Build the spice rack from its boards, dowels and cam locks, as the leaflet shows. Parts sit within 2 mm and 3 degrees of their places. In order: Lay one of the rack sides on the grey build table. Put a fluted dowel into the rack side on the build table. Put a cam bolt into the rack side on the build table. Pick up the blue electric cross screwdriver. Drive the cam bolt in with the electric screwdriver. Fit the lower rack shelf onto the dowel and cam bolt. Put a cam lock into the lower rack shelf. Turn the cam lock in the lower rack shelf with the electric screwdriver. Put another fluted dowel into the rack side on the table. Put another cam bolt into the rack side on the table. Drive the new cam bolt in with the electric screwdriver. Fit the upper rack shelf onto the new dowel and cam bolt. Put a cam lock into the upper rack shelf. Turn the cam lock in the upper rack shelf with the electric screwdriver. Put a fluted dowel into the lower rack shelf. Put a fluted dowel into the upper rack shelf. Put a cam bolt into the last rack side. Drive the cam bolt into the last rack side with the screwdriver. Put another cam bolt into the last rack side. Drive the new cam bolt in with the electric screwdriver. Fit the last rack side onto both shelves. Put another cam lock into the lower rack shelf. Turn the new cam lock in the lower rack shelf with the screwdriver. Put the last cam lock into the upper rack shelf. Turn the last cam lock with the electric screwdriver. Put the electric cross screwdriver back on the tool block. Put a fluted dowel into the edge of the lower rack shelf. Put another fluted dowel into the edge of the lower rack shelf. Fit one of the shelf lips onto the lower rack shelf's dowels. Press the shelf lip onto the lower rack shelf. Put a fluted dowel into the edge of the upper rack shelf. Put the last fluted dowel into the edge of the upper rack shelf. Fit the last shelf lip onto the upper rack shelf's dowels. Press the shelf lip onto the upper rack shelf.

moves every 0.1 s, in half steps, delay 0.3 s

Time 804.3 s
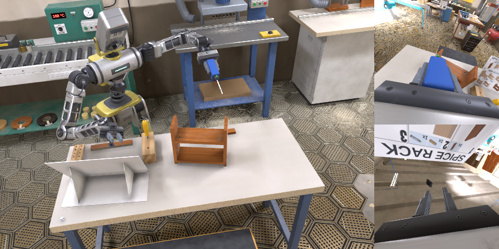C538 R405714505545479413586535536029e318753575 L523696615523541412403500475042e487692729

R416496439541500462500e445452491
R418500443542500464500e449452494
R420502447544502465500e453450494
R421504453544504465500e457450495
R423504456544506465500e461450497
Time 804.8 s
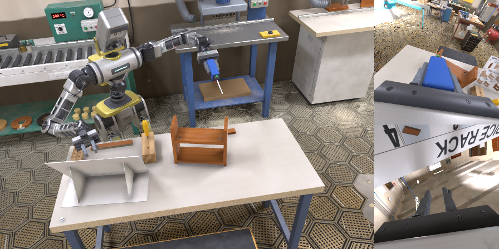C538 R381713486543496410589485543029e302741573 L523696615523541412403500475042e487692729

R426508459544508465500
R429510463544510468500
R431514467544512468500
R433518471544514468500
R436522473544516468500
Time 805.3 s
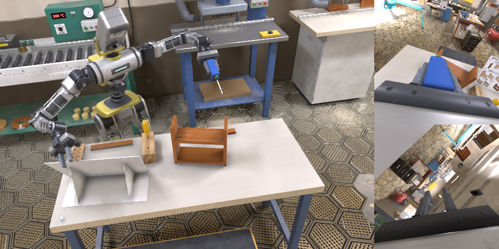C538 R360715473541520411578441523029e291728572 L523696615523541412403500475042e487692729

R438524477543518469500
R442528479542520471500
R445530481542520471500
R447536485542522471500e500476486
R450540487542524471500
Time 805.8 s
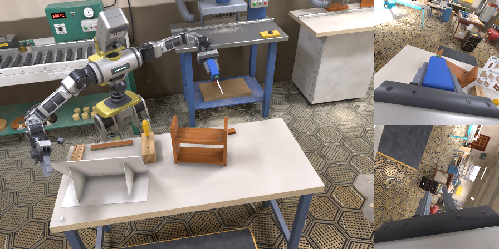C538 R343719466539541418558420487029e288722570 L523696615523541412403500475042e487692729

R454544493541526472500
R459548496540528474500
R465554498540530474500
R470560501540530474500
R474564506540530474500
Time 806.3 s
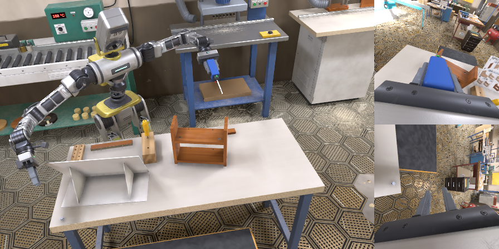C538 R328731462537563432523423441029e289717566 L523696615523541412403500475042e487692729

R480570511537532475500
R486576513537532475500
R493582514537534475500e515516493
R501588520535536473500e515524496
R507596525534534475500e519534501
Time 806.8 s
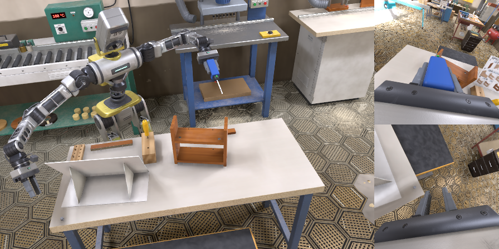C538 R321747463537576446488447416029e291715563 L523696615523541412403500475042e487692729

R512596525530532477500
R516594526528530478500
R516578523523526482500
R515556517516518487500
R508530510509510494500
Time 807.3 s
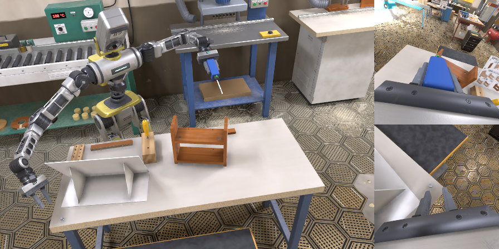C538 R322774470542582462448487415029e296723562 L523696615523541412403500475042e487692729

hold
hold
hold
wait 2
R498500499
hold
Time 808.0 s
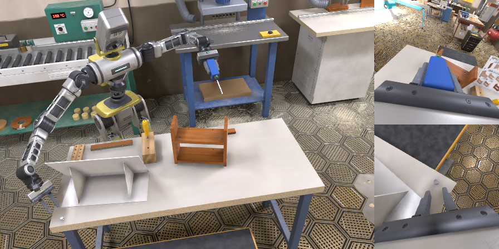C538 R325785473544583465438500422029e300729563 L523696615523541412403500475042e487692729

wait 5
R512506489
R526514479
R537518472
R536522469
R525526478
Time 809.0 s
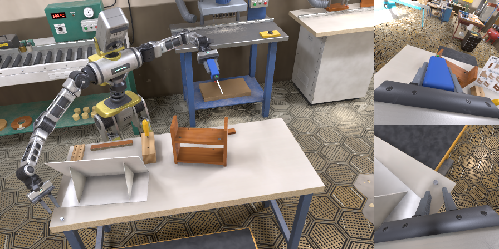C538 R325785472544583465438500422029e301729562 L523696615523541412403500475042e487692729

R511528491500498500500
R504524498
R501518498
R500510500
hold
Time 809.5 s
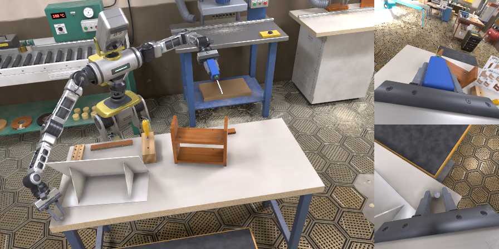C538 R333791466544583466438501421029e314730555 L523696615523541412403500475042e487692729

hold
hold
R498500499500500500471
hold
hold
hold
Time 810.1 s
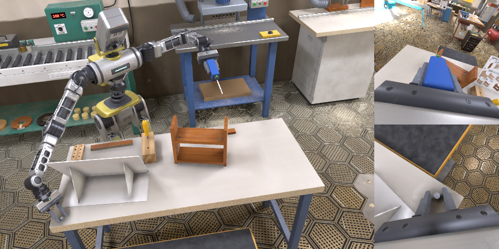C538 R333794466545583466439500421029e316730554 L523696615523541412403500475042e487692729

R500486500
R500464500
R504436498
R513412492503500495500
R522396486507498490500
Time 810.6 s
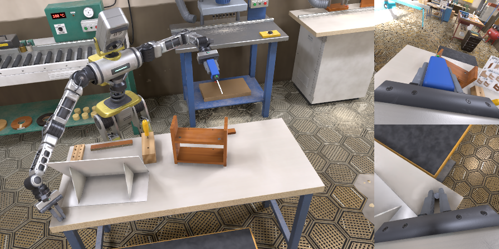C538 R333793465545583466439501421013e315730554 L523696615523541412403500475042e487692729

R533388481508494488500
R538384487508492488500
R540382498508492488500
R540380513504488488500
R538384526501486488500e485470494
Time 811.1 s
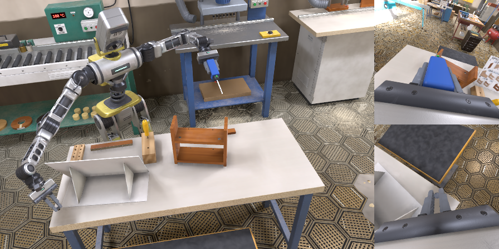C538 R337772463549582469440506420013e312723551 L523696615523541412403500474042e487692729

R538390543500484490500
R539398563497480491500
R539412581494478491500
R536430596494476491500
R534454606493476493500
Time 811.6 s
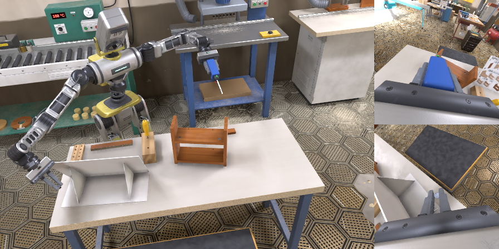C538 R349736468561577479451515414013e311714549 L523696615523541412403500475042e487692729

R532480608493478493500e466540542
R530502608493480495500e483560542
R527532609495482497500
R525556605497484498500
R524576595500490500500
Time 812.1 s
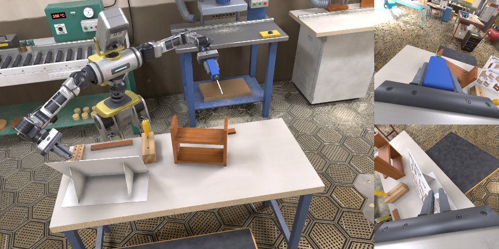C538 R359720494569571487471511405013e299719558 L523696615523541412403500475042e487692729

R525592583501494503500
R523602572502496504500
R523606562502498504500
R526610554503502507500
R529612549500506510500
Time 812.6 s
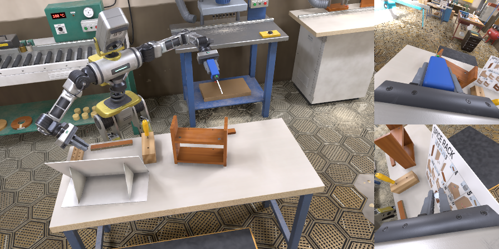C538 R366736521570571492482507402013e298740575 L523696615523541412403500475042e487692729

R532612544498508513500
R532608542497508515500
R529598535495510518500
R524588529493510517500
R518574520496504509500
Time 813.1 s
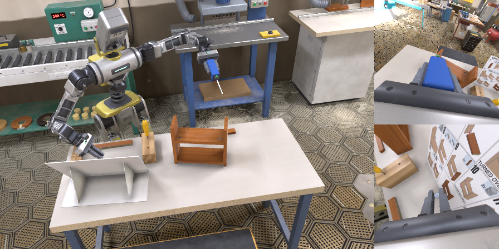C538 R374767536564577491478507403013e300752595 L523696615523541412403500475042e487692729

R509558511
R502540504
R500526500
R500518500
R500514500
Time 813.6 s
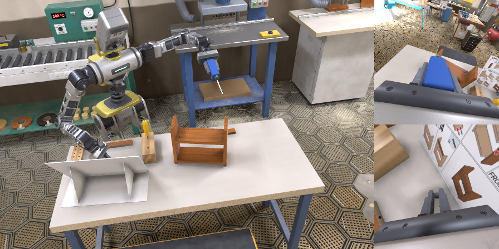C538 R380790543554583485473500404013e304757605 L523696615523541412403500475042e487692729

hold
hold
R498500499500502500516
hold
hold
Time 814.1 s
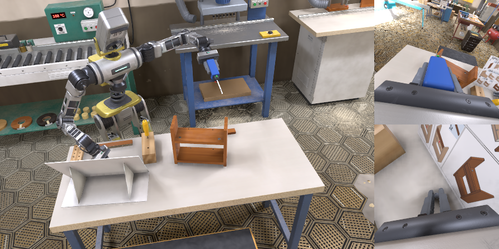C538 R380794543554582485473500404013e305757606 L523696615523541412403500475042e487692729

hold
hold
R499494502
R499484502
R497470501
R493458500500498500500
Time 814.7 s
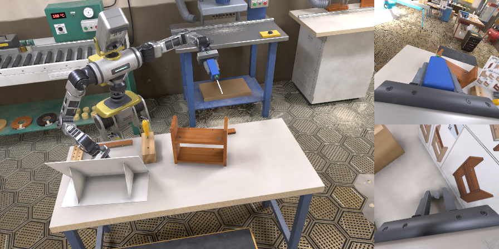C538 R380794543554583484472500404029e305758606 L523696615523541412403500475042e487692729

R480450501499488494500
R467444502500474486500
R461444500505466496500e456458455
R459450496510462517500
R476468496512464532500
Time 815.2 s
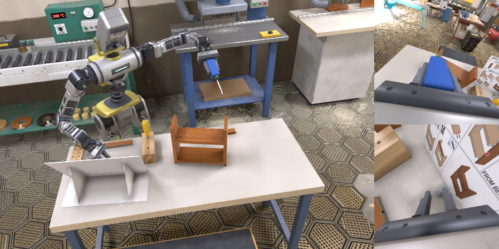C538 R377784543558581488478501402029e302755605 L523696615523541412403500475042e487692729

R499490497510470541500
R516510499501478547500
R526526498490486549500
R528534502484492547500
R523534506481496545500
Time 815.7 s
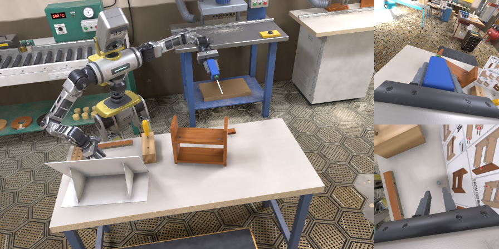C538 R372775542537592511508509401029e296744583 L523696615523541412403500474042e487692729

R515522506487498530500
R508508503495498511500
hold
hold
hold
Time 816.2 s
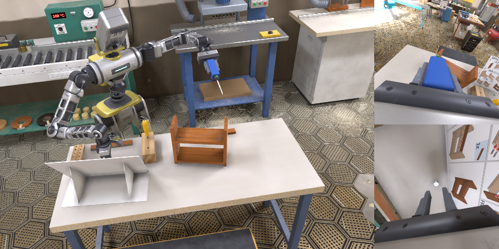C538 R377783543500600500512500401029e311743567 L523696615523541412403500475042e487692729

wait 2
R500520500500502500495
R500540500
R500546500
R500540500
R500530500
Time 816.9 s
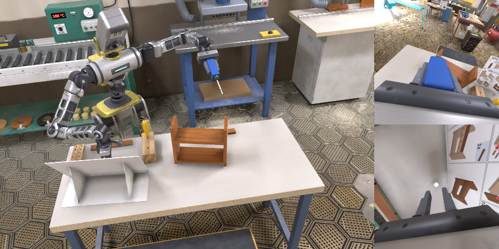C538 R377784543500600500512500401024e311744568 L523696615523541412403500475042e487692729

R500522500
hold
hold
R500500500
hold
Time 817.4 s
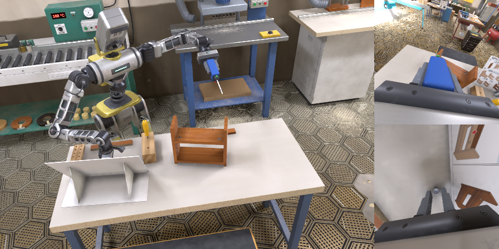C538 R378794543500600500512500401024e311746570 L523696615523541412403500475042e487692729

R500500500500500500476
hold
hold
hold
R500496500
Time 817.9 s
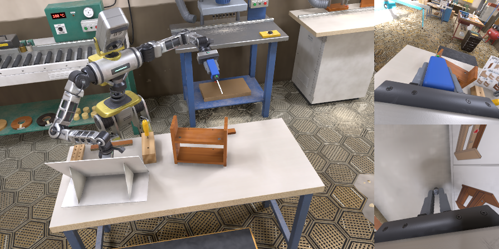C538 R378795543500600500512500401013e311746571 L523696615523541412403500475042e487692729

R500480500
R500464500
R500456500
R499458502
R499474502
R498492499
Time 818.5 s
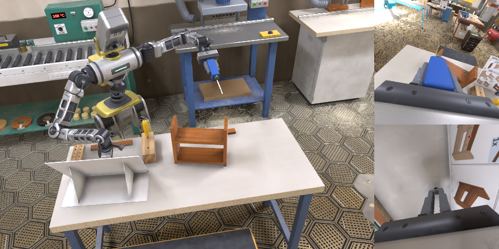C538 R378789543500600500512500401012e311746570 L523696615523541412403500475042e487692729

hold
hold
B500500501
B497500509
B493500524
R500498503 L499498504 B488500541
